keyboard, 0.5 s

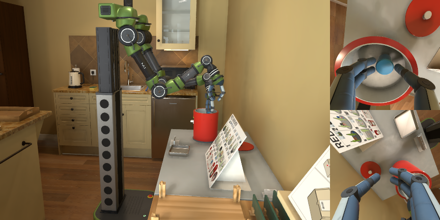R 321 323 1697, 1 100 0, -84 1 54, 20, tips 0 -19 146, 12 18 147, -12 18 147. L 318 453 1874, 0 100 0, 13 0 -99, 41, tips 0 29 145, 12 -28 147, -12 -29 147. Base. Camera 656, 0 23 97, 100 -1 0

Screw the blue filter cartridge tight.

R> x1 L> f1 x10 thumb 0 -5 0 index 0 5 0 middle 0 5 0
